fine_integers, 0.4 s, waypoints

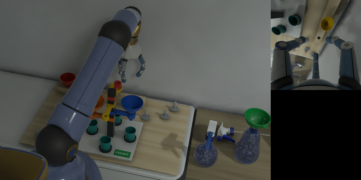R 635 -57 182, -2 0 -100, 99 -17 -2, 62, tips 0 -40 146, 34 19 146, -34 19 146. Base. Camera -650 -339 1140, 77 15 -62, 23 -97 5
63460,-5701,18219,-23969,-20162,205,6220,0,-3988,14602,3353,1937,14609,-3351,1935,14612,0,0,0

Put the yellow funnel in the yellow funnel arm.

66213,-676,11780,-24039,-20247,64,6630,0,-4128,14700,3582,2046,14681,-3579,2047,14684,8,-1,-1
